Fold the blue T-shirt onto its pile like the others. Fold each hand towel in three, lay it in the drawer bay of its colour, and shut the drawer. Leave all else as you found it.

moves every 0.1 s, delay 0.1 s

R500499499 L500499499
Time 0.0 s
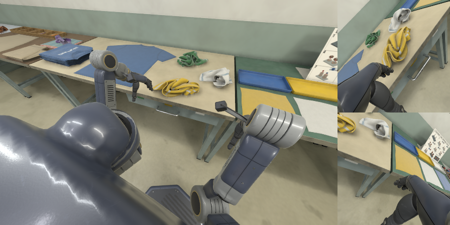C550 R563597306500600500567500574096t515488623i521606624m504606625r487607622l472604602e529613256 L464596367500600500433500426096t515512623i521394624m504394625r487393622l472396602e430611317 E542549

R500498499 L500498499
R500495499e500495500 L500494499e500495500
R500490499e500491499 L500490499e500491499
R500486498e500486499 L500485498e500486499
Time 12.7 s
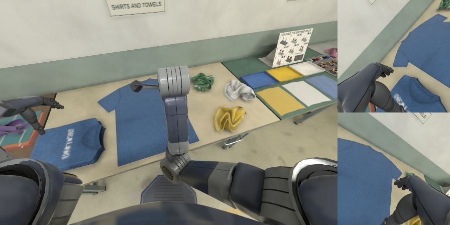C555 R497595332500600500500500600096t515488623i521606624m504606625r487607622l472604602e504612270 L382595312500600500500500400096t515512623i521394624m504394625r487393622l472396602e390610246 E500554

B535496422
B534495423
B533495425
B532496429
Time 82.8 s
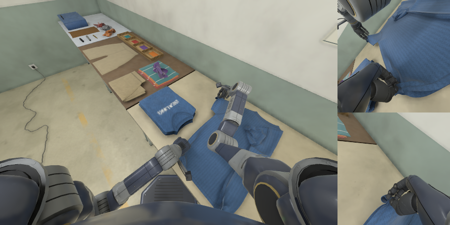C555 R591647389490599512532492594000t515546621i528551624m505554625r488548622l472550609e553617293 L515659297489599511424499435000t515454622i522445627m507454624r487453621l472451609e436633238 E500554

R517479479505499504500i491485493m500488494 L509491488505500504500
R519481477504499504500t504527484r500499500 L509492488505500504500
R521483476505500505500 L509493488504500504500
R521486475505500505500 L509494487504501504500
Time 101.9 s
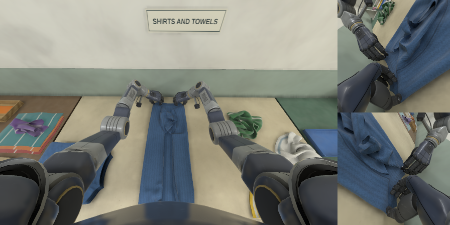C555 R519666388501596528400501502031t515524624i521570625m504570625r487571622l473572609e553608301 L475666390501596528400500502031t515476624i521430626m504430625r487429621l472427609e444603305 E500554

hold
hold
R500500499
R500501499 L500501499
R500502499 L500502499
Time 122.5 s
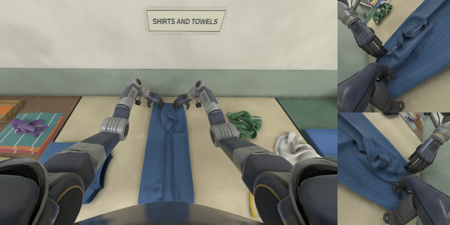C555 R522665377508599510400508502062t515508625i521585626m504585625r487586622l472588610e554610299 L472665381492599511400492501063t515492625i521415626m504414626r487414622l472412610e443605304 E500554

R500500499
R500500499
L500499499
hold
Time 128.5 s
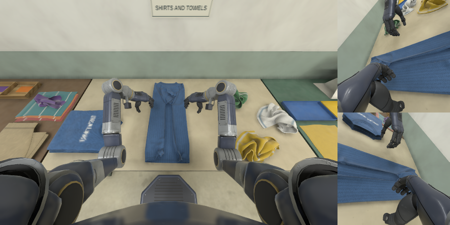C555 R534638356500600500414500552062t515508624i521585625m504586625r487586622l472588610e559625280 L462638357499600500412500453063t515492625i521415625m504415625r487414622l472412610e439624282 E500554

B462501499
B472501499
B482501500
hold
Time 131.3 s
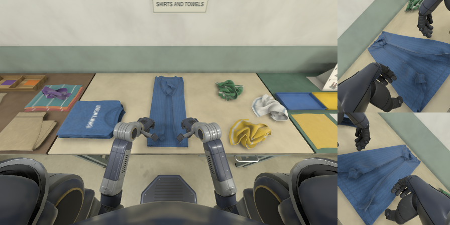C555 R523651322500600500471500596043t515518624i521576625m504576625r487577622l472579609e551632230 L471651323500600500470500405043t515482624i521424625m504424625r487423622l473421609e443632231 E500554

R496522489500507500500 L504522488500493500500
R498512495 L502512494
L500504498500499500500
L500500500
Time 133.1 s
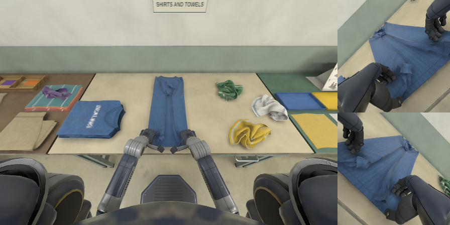C555 R521666316500600504484496599043t515518624i521576625m504576625r487577622l472579609e552628216 L473667317501600504482504402043t515482624i521424625m504424625r487423622l473421609e442628217 E500554

Lt500501500
hold
R500502499 L500502500
hold
R501502499
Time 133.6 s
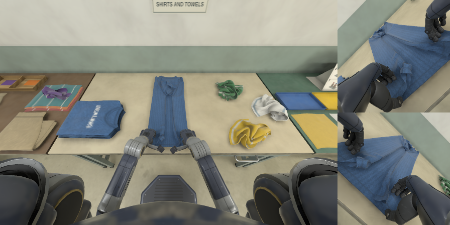C555 R521666316500600504484496599043t515518624i521576625m504576625r487577622l472579609e552628216 L473667317501600504482504402044t515483624i521424625m504424625r487423622l473421609e442628217 E500554

R501503499 L500502499
Rt501498500 L500503499
hold
Rt501498501
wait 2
R500503500t500507500i500492500m500492500r500491500l500492500 L500503501t500492500i500508500m500509500r500509500l500509500
R500503502t500503500i500498500m500499500r500494500l500494500 L500503503t500497500i500502500m500501500r500506500l500506500
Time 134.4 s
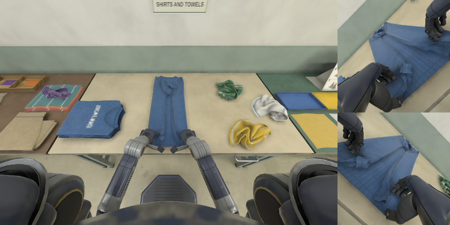C555 R521666316500600504484496599043t515518625i521575625m504576625r487576622l472578609e552628216 L473667318501600504482504402043t515482624i521424625m504424625r487424622l472422609e442628217 E500554

R499503504t501511498i500495499m500498499r500495500l500494500 L500503504t501490498i500505499m500502499r500506500l500505500
R499502505t502518496i500493498m500497499r500496500l500496500 L500503504t501483496i500508498m500504498r500504500l500504500
R500502504t502518496i500491498m500495499r500497500 L501502503t501483496i500509498m500505499
Rr500497500 L500502501t501489498
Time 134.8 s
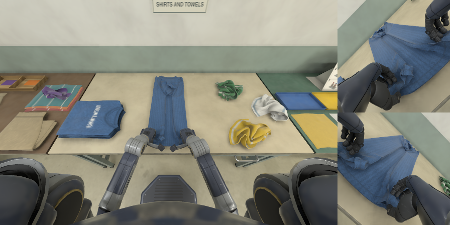C555 R520667318500600504484496599022t516532622i521567624m504571624r487568622l472570610e552629218 L473667319501600504482504402021t515468622i521432624m504430624r487432622l472430609e442629219 E500554

Rt500506499i500495500m500496500r500497500l501497500 Lt501494499i500505499m500503500r500503500l500503500
Rt500504499i500496500r500497500l500497500 Li500505499m500503500
Rt500504499i500495499m500496500r500497500l500496500 L500501499t500496499m500504500r500503500l500503500
Rt500504499i500495499m500496500r500497500l500496500 Lt500496499i500504500r500503500l500503500
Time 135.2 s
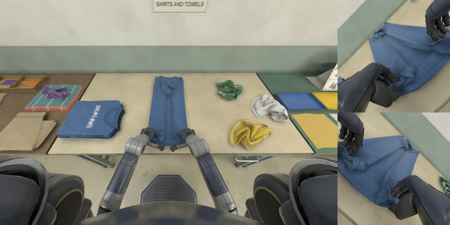C555 R521667318500600504484496599009t517540620i521562624m504566624r487565622l472567610e552629218 L473667320501600504482504402010t516461621i521438623m504434624r487435622l472434609e442629219 E500554

Rr500497500 Lt500496499i500504500m500503500
Rt500502500r500497500l500498500 Lt500496499i500504500m500503500r500503500l500502500
R500501500t500504499i500495499m500497499r500497500l500498500 L500502499t500496499i500505499m500503500l500502500
R499502502t500505499 L500502501t500495499m500503500r500503499l500502500
R499502504t500506499i500495499m500497500l500498500 L501503503i499505499m500503500l500502500
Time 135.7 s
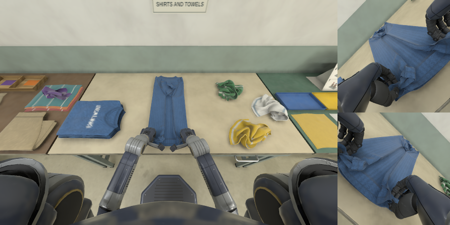C555 R521667318500600504484496599006t517541621i521560624m504563624r487561622l472563610e552629218 L473667320501600504482504402006t516459621i521440624m504437624r487439622l472437609e442629220 E500554

R499502504i500495499m500497500r500499500 L501503504t500494499i499505499m500503500r500502500l500502500
R500502504t500506498r500498500l500498500 L500503503i500505499r500502500l500502500
R500503502t500507497i499493498m500497499r500498500 Lt500493498i500506499m500503500r500502500l500502500
Rm500497499r500498500l500498500 Lt500492497r500502500l500502500
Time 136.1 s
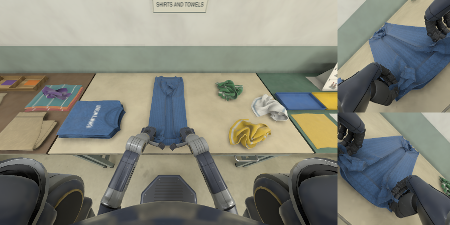C555 R520667320500600504484496599004t517542621i521559624m504561624r487559622l472560610e552629221 L473667322501600504482504402004t516459622i521441624m504440624r487442622l472440609e442630222 E500554

L500503500500500501500i500506498m500503499r500502500
Lt500491497i500507498m500503499r500502500l501502500
hold
Lm500503499
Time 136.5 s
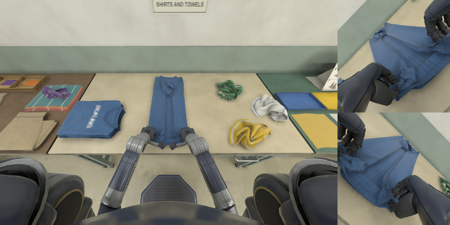C555 R520667320499600504484496599003t517541621i521559624m504560624r487557622l472558609e552629221 L473667322500600504482504402003t516459622i521442625m504441624r487444622l472442609e442630222 E500554

Rt500508498 Lr500501500
Lt500490497
R500499501m500497499r500499500 L500500500499500500500m500504499
R500493503499500500500i500493498 L499494501498500500500l500501500
R500485506498500500500t500508497i500492498r500498500l500499500 L499485504498500500500t500490496i499508497r500501500
R501475508497499500500 L500475506498500500500t500490496i499509497m500504499r500502500l500502500
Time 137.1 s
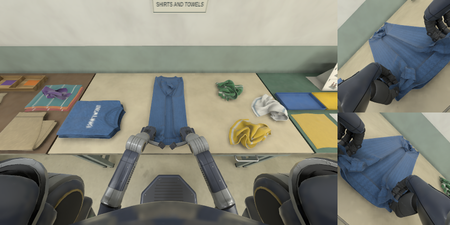C555 R520666321500600503484497599003t517542622i521560625m504560624r487557622l472558609e552630222 L473666322500600503482503402002t517459622i521442625m504442625r487445622l473443609e442630223 E500554

R501470510497499500500t500509497m500497500 L500470508497500500500
R501469511498500500500 L500470509497500500500
R500470512498500499500i500491497m500497499l501499500 L501471511498500500500t500489496
R499471513498500499500t500510496m500496499r500499499 L501471513498500501500
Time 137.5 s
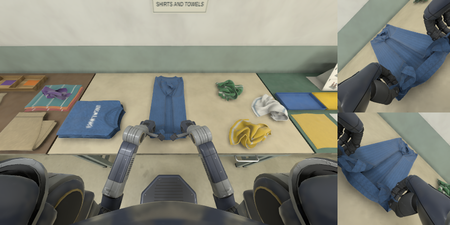C555 R521654325500600499483500599003t517542622i521559625m504559625r487555622l472557609e552633233 L473654325500600499482499402002t516459622i521442625m504443625r487447622l473445609e443633232 E500554

R499473514498500500500l500499500 L500471514498500501500m501504498
R500474515498500500500r500499500 L500472515498500500500
R500475516497500500500i499490497r500499500l500499500 L500474516498500500500
R500475518497500500500 L500475517497500501500
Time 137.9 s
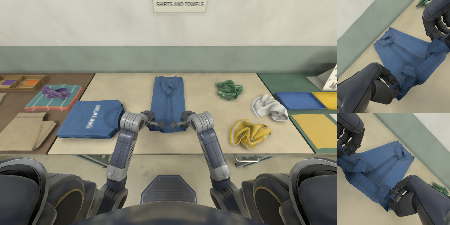C555 R520642331500600496483504599002t517542622i521559625m504558625r487555621l472556609e552634249 L473642331499600496482496402001t516459623i521442625m504443625r487447622l473445609e444634249 E500554

R501475519498500499500t500511496 L500475519497500501500
R501477521498500499500r500499500 L500476520497500500500
R501479522497500500500m501496499 L499478521497500500500
R501479522497500500500l500499500 L500480524498500501500
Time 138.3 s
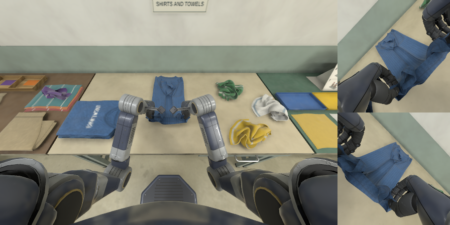C555 R521631340501600492483508598002t517541623i521559625m504558625r487554621l473556609e551630268 L473631340499600492482492402001t516459623i521442625m504443625r487447622l473445609e446630267 E500554

R501480523498500499500 L500481525498500501500
R501482525498500499500m500496498 L500482525498500500500
R500485522498500500500t500512496i499490497 L500485522498500500500
R499488517498500500500 L501489517
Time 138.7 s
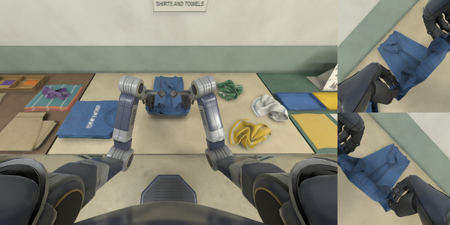C555 R521623350502599488483512598002t517541623i521559625m504557625r487553622l472555609e550623283 L473622351498599488482488402001t516459623i521442625m505443625r487447622l473445609e447624283 E500554

R499492510r500499500 L501493510499500500500
R500496503t500513495i500489496l500499500 L500496503
Rm500496498r500499500
L500499498501500500500
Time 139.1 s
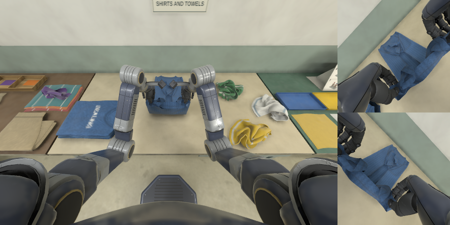C555 R521619355502599486483515598002t517541623i521559626m504557625r487553622l472554609e550619289 L474619356498599485482485403001t516459623i521442625m505443625r487447622l473445609e448620288 E500554

hold
hold
hold
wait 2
B505500500
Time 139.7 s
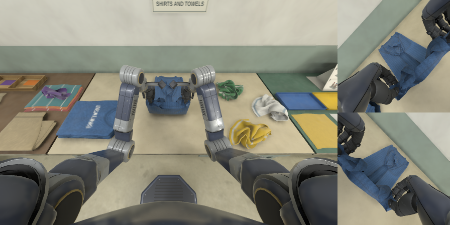C555 R521619356502599486483514598002t517541623i521558626m504557625r487552622l472554609e550619289 L474619356498599486482486403001t516459623i521442625m505443625r487447622l473445609e448620288 E500554

B513500500
B521500500
B529500499
B536500499
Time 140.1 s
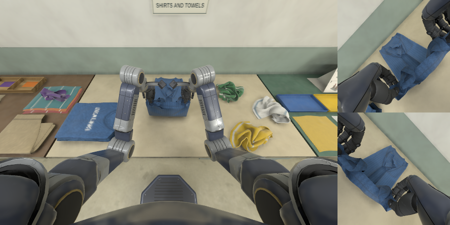C555 R521619356502599486483514598002t517541623i521558626m504557625r487552622l472554609e550619289 L474619357498599486482486403001t516459623i521442625m505443625r487447622l473445609e448620288 E500554

B542500499
B546500499
B550499499
B552499500
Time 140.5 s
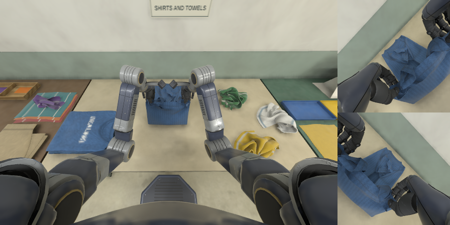C555 R521619356502599486483514598002t517541623i521558626m504557625r487552622l472554609e550619287 L474619356498599486482486403001t516459623i521442625m505443625r487447622l473445609e448620286 E500554

B553500500
B553500499
B552500499
B548500499
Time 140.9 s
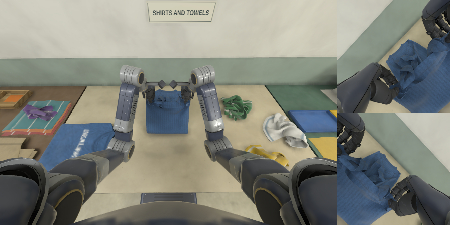C555 R521619356502599486483514598002t517541623i521558626m504557625r487552622l472554609e550619286 L474619356498599486482486403001t516459623i521442625m505443625r487447622l473445609e448620285 E500554

B544500499
B539500499
B532500500
B525500500
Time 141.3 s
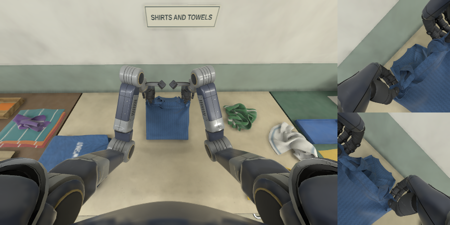C555 R521619355502599486483514598002t517541623i521558626m504557625r487552622l472554609e549619286 L474619355498599486482486403001t516459623i521442625m505443625r487447622l473445609e448620286 E500554

B517500500
B509500500
hold
hold
